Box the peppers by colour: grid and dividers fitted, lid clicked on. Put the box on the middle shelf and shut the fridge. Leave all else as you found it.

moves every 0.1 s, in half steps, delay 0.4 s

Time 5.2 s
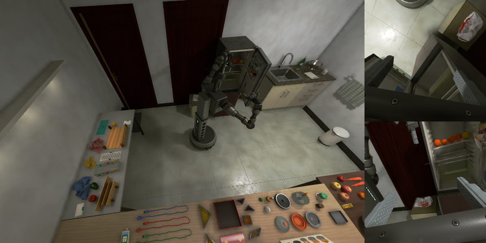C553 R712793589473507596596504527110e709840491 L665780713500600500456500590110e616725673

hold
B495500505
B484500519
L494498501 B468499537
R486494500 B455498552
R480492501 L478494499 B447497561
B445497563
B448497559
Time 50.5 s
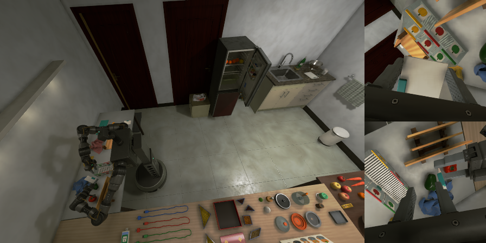C553 R256843350498595470491469405036e237768428 L251870331498557582425554461076e311838253

L514504514e490500503
L505500505501502496500
hold
hold
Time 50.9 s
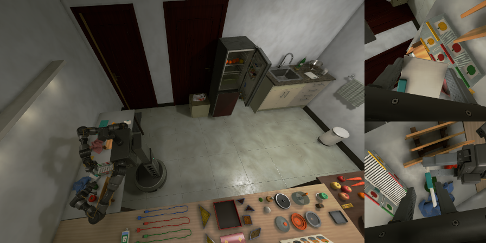C553 R256849348498595470491469405036e236771426 L258871340520548586438574473076e304839255

R499520496 L500500500
R499538490
R498542488
R498536488
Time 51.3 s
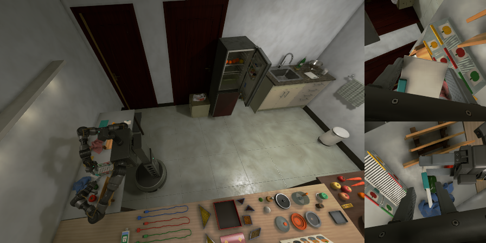C553 R256849348498595470491469405036e236772426 L259872341523546586440576475076e302839256

R499530490
R501528492
R499516496
hold
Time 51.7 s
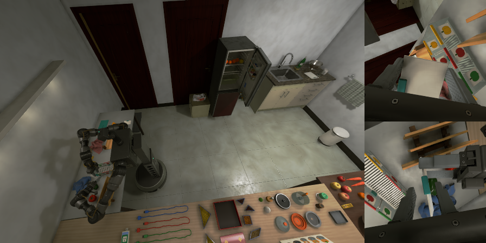C553 R255856346498595470491470405036e236776423 L259872341523546586440576475076e302839256

hold
R500500502500500500464
hold
hold
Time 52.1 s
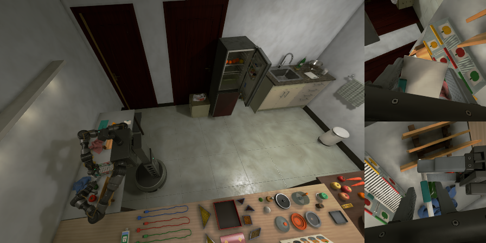C553 R256861344498595470491469405036e235779421 L259872341523546586440576475076e302839256

hold
hold
hold
hold
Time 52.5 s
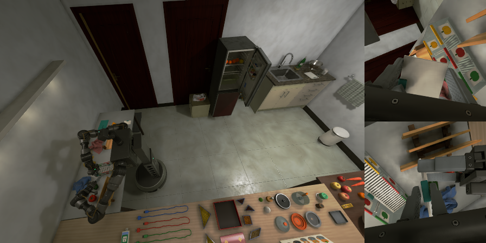C553 R255861344498595469491469405012e235779421 L259872341523546586440576475076e302839256

hold
L500498500500500500517
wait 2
L500500500
L499496492
L495490478
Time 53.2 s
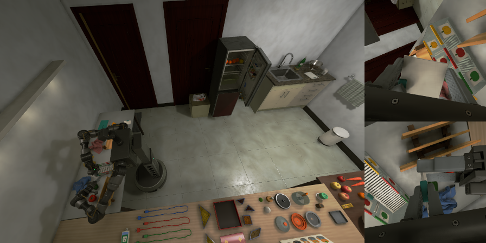C553 R255861344498595469491469405011e235780421 L259872341523546586440576475079e302839256

L492484471e503468490
L492482471e503464490
L493486477
L497494490
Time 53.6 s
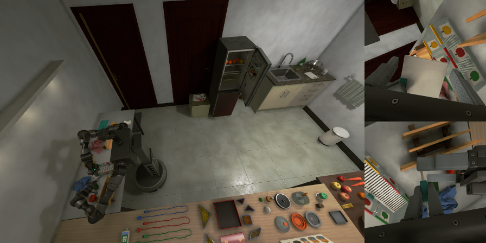C553 R255861344498595470491470405011e235780421 L259871340523546586440576475093e302838256

hold
hold
R495504509499508494500
R490508519496518488500
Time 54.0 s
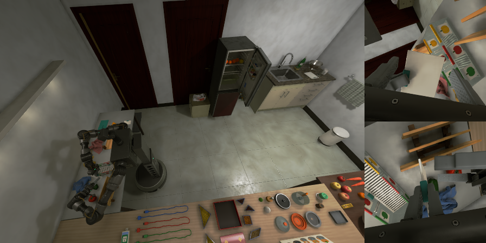C553 R255861344498595470491469405011e235779421 L258868335522546586440576475093e303833254

R484514528496524484500
R480516533496528482500
R480516535495530480500
R482516533495530480500
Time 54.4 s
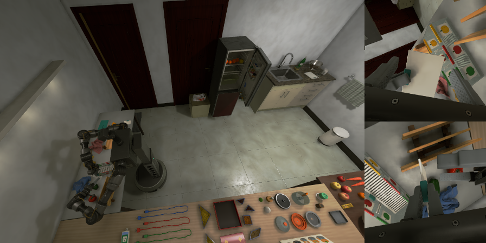C553 R255861345499595469486469406011e235780422 L258868334523546586440576475093e303832254

R482516533495530480500
R480516531495530480500
R480516533493530481500 L500500500
R480516533493530481500
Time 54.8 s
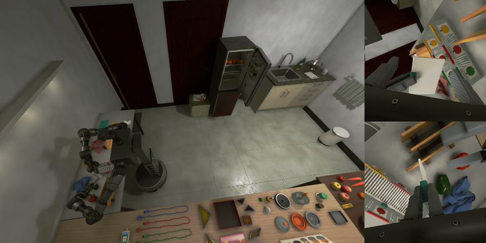C553 R251865352505594466463470412011e228786431 L257868334523546586440576475093e303833254

R480516533495530480500
R482516531495530480500
R482516531496530482500
R480516531495530480500
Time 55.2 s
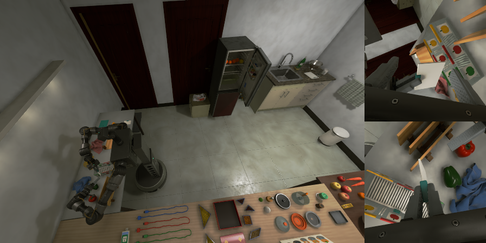C553 R247868358510592461443473422011e222794443 L257868334523546586440576475093e303833254

R480516531495528480500
R478516533495530480500
R478514533495530480500
R478516531495530480500
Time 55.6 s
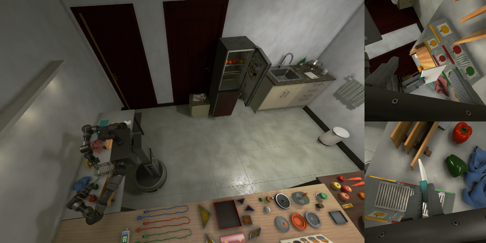C553 R242872366513588455422481441011e218802455 L257868334523546586440576475093e303833254

R480518529496528482500
R483518526496522486500
R490524517497514492500
R497530506499506496500e501520510
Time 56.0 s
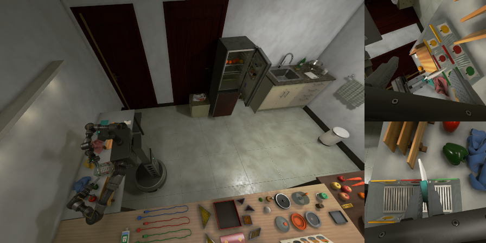C553 R237875372516584449409493460011e217810467 L257868334523546586440576475093e303833254

R500524500e500508498
hold
hold
hold
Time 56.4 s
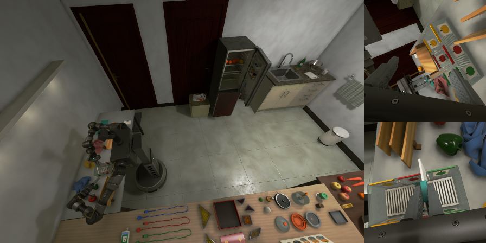C553 R234880377515582444404500473011e217816476 L257868334523546586440576475093e303833254

hold
R500500498508500503500
R501500496515500506500
R501504496513500504500
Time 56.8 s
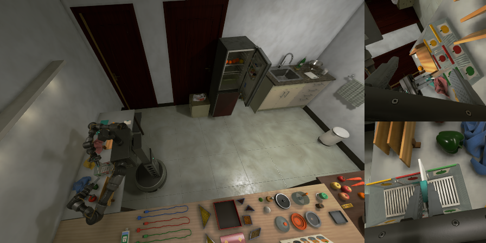C553 R234882377516582445404500473011e217817476 L257868334523546586440576475093e303833254

R502508498
R500510500
R500510502
R502508498
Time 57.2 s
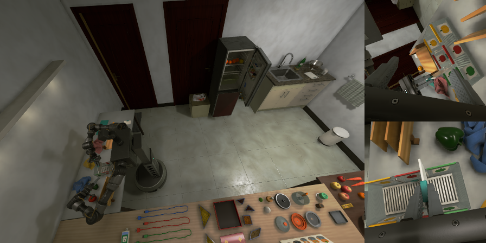C553 R234883377514585449404500473011e217815472 L257868334523546586440576475093e303833254

R503506492
R503508494498500500500
R500510500496500499500
R499508504494500499500
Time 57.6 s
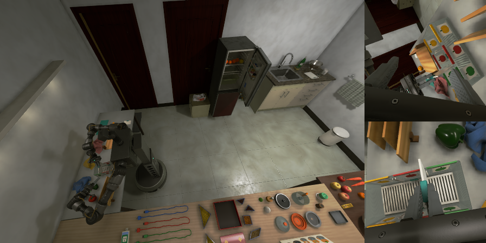C553 R234885376513586451404500473011e217815470 L257868334523546586440576475093e303833254

R499508506492500497500
R499508506492500497500
R499508504492500497500
R499508504
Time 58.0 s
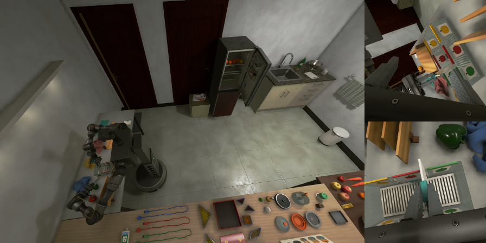C553 R235887375514586450404500473011e217817470 L258868334523546586440576475093e303833254

R500510502498500500500
R502510500
R502510500
hold
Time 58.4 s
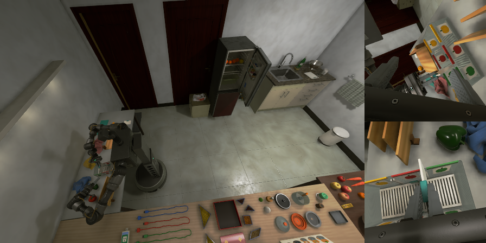C553 R234888376515582445404500473011e217821475 L257868334523546586440576475093e303833254

hold
R500500502
hold
hold
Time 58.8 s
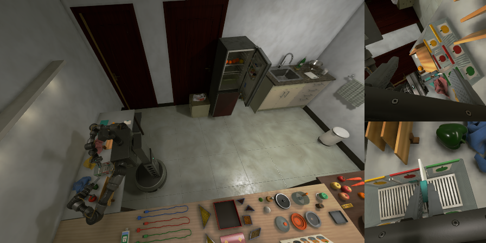C553 R235891376515582445404500473011e217823475 L257868334523546586440576475093e303833254

hold
R500518500
R500538500
R500548500
R500546500
R500542500
R500536500
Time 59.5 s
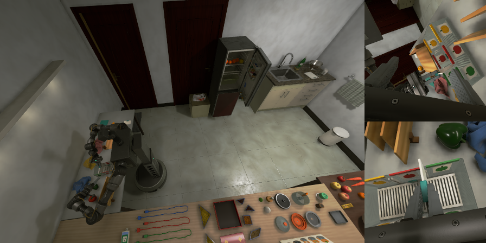C553 R234891377515582445404500473011e218825475 L257868334523546586440576475093e303833254

R500530500
R500522500
hold
R500504502
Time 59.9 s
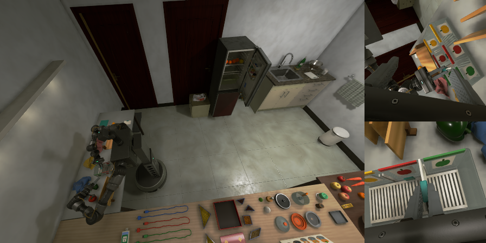C553 R234902376515582445404500473011e219832475 L257868334523546586440576475093e303833254

hold
hold
R500504502498500500514
R500502502
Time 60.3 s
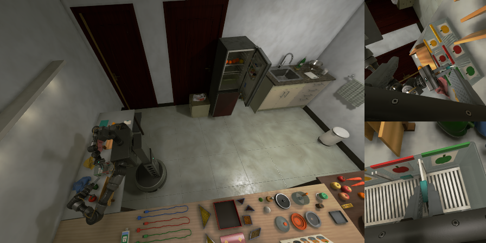C553 R234906376515582445404500473011e219835474 L258868334523546586440576475093e303833254

hold
hold
hold
hold
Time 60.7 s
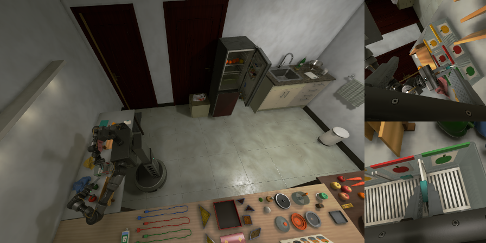C553 R235906376515582444404499473014e219835475 L258868334523546586440576475093e303833254

hold
hold
R500484500 L500500498501502510500
R500466500 L499500496503506520500
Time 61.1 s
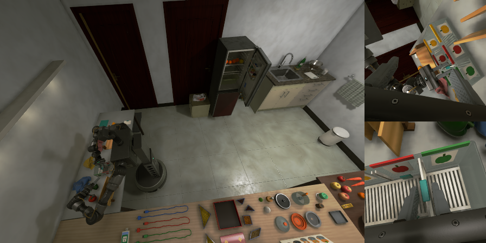C553 R234907376515582444404499473025e220835475 L257868334523546586440576475093e303833254

R500450502 L499500494504510530500
R501446508502502498540 L497500494504512534500
R502458528501508496540 L497500494505512536500
R504478550501514494540 L497500494505512536500
R505494568501518492540 L497500494505512536500
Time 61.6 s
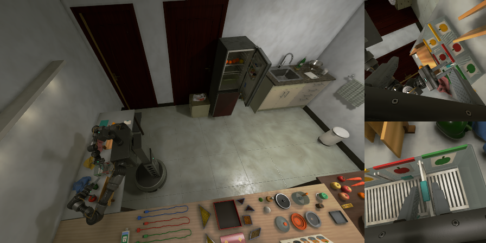C553 R234903376515581444404499473025e219833475 L257868333521547586435572477093e304833254

R506502574501520492540e518498574 L497498494505512536500e515488492
R508504576501520492540 L497498494505512536500
R508504574503520492528 L497500492503514536500
R506506574503520492500 L497502492501514536500
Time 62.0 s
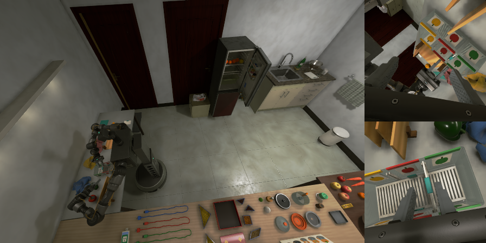C553 R235895382514582444402502479042e219828482 L257868332516549586417553486093e307832252

R506506574503520492500 L497500492501512536500
R506506576503520492500 L497500494503512536500
R506504576501518492500 L497498494501512536500
R506504574501518492500 L497498492501514536500
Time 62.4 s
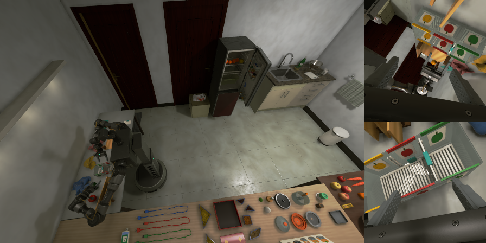C553 R236895396510581443401507492094e223828498 L256868331512550586406533494093e310830251

R508504574503520492500 L497500492501514536500
R506506576505520491500e545486565 L497502492499514536500
R506506576503520494500e551484564 L497500492499512536500
R506504574503520494500 L497498494498514534500
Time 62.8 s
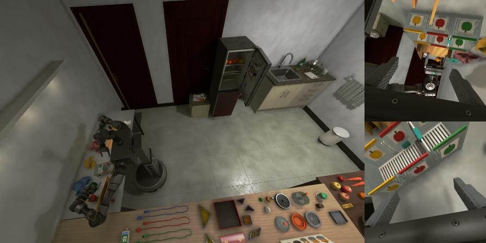C553 R237896414506582443401514509100e230828514 L255868329506552585400503505093e313829250

R508504576503520494500 L497500494496514535500
R506506576503520494500 L497500492497514537500
R504506576503520494500 L497500492497514537500
R506504574505518493500 L497500492496514535500
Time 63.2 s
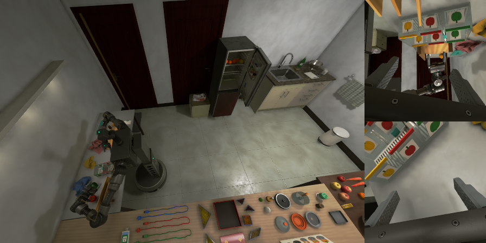C553 R238897430503583444405519523100e240826529 L255868327500553585404476515093e316828249

R506504574505518493500 L497500492494514535500
R506506574505520493500 L497500492494514535500
R506506576505520495500 L497500492494514535500
R506506578505520495500 L497500492494514535500
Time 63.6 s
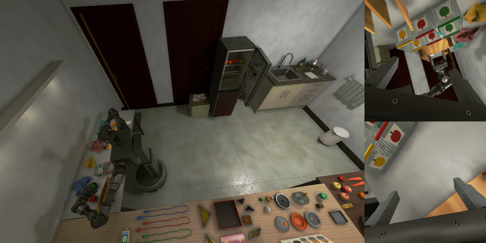C553 R239898446498584446410523538100e254823542 L254868326495555583416452526093e319827248

R505504570503518496500 L497500492494514531500
R504502544503512496500 L497500496494508519500
R500502516502504498500
hold
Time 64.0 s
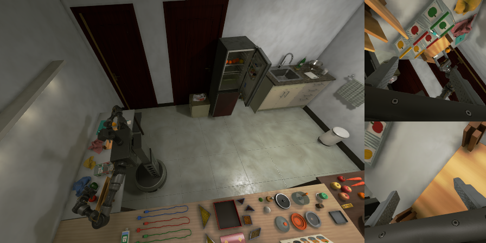C553 R240899462495586449418525551100e268820551 L253868324489556582434434536093e322826247

hold
hold
L502498500
hold
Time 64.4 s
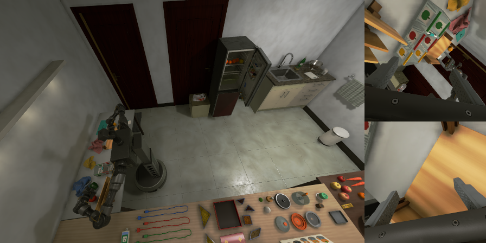C553 R241900472492587452423526559100e276818555 L253868324486557581447427543093e324826247

L502500500
L502500500
hold
hold
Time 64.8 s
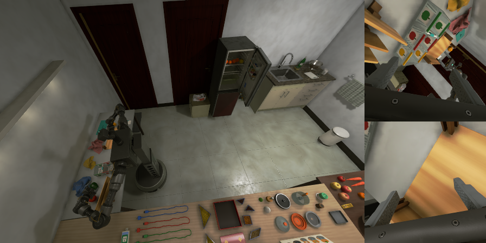C553 R241900472493587452423526559100e276818555 L253868323486557581447427543093e324825247

R502502532502508500500 L499500496498506514500
R504504564504516497500 L497500492494514529500
R508504578505520495500 L499498492491516536500
R508504578505520495500 L497498494491514536500
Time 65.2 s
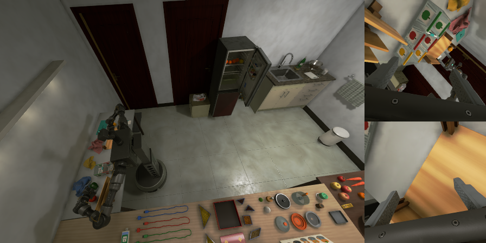C553 R241900472493587452423526559100e276818555 L253868323486557581447427543093e324825247

R506506576507518495500 L497500492490514534500
R506506576507518495500 L497500492488516534500
R504504576508518497500 L495500491488516534500
R506504578508520497500e550490510 L497500492488516534500
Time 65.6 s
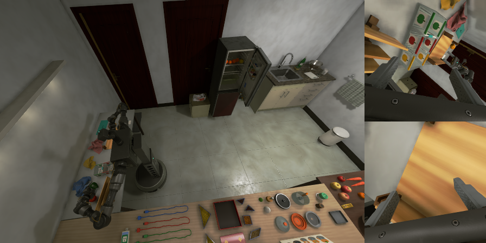C553 R241901483490589455430526566100e285815558 L253868322482558580464421549093e326825247

R508506578508518497500e547494506 L497500492488516532500e512490498
R506506578508518497500e541494505 L497498492488516532500
R506506576508518497500 L497498492488516532500
R506506576508518497500 L497502492486516532500
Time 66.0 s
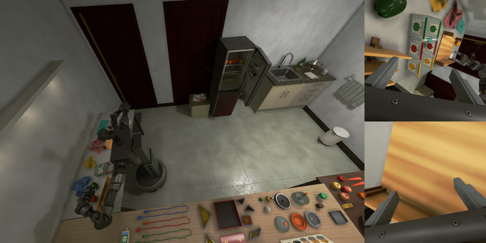C553 R242902501486591461441524577100e296812561 L252868320476559577493420560093e329824246

R506504578508518497500 L497500492486516532500
R508504576508518497500 L497500492486516530500
R506506578510518499500 L497500492486516530500
R506506578510518499500e524498501 L497500492484516530500
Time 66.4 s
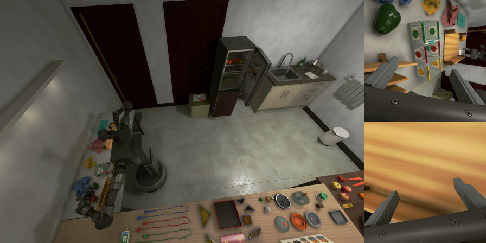C553 R244903517484593468453521586100e304810562 L251868319471560574520428566093e331822246

R506504578510518499500 L497500490484516530500
R506504578510518499500 L497500492484518530500
R506504578510516499500 L497500492484518530500
R506504576510516499500 L497500492484516528500
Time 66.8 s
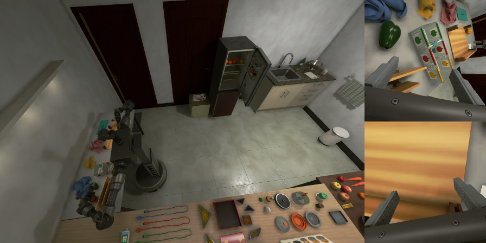C553 R245904534481595477465516592100e310808562 L251868317466561572543442570093e334821246

R506504576510516499500 L497500490482516529500
R506506578510516499500 L497498492482516529500
R508506574510516499500e500502500 L497498492482516529500
R507504566510514499500e500506500 L497500492484516528500
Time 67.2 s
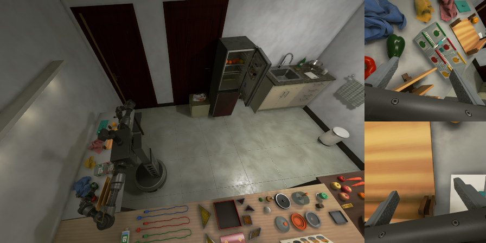C553 R246905549480597484476511597100e314807562 L250868316462561569561461569093e336820245

R505502554508512499500e500506500 L499500494485514524500
R505502538506508499500 L499500494488510518500
R502500518504504499500 L499498496495506509500
hold
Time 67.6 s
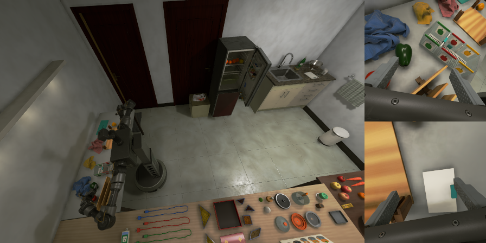C553 R248906567480598494489504599100e314806562 L249868314456562565576487564093e338819245

R498500500 L500500500500500500500
hold
R498504500500500500493
R496524499
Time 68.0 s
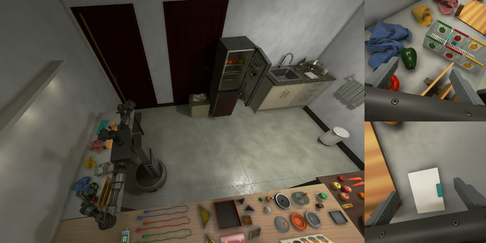C553 R248907574480598499494500600100e314807562 L249868313454561564581500559093e340819245

R489546495500502502500
R485556496
R487556496
R494544497500502500500
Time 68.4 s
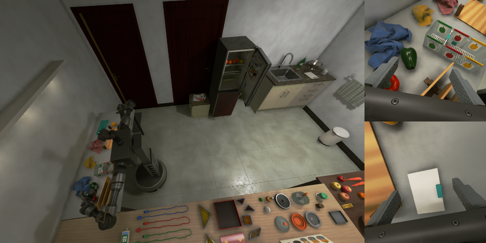C553 R248907574480598499494500600095e314807562 L249868313453561564581500559093e340819245

R498534498
R500528500
R502524500
R500514500
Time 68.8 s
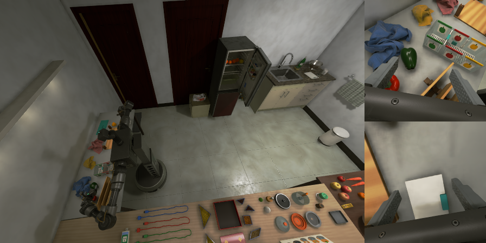C553 R245919573479598499495500600093e307810562 L249868313454562564581500559093e340819245

R500506500
hold
R500500500500500500460
R500500500500500500460
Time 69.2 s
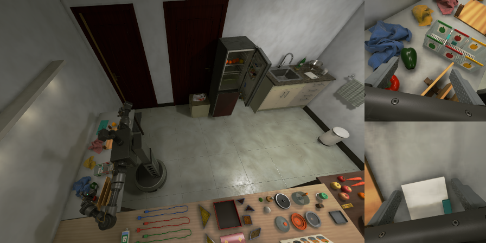C553 R245925573479598499496500600093e302812562 L249868313453561564581500559093e340819245

R500500500500500500460
R500500500500500500460
R500500500500500500490
R500500500500500500490
R500500500500500500490
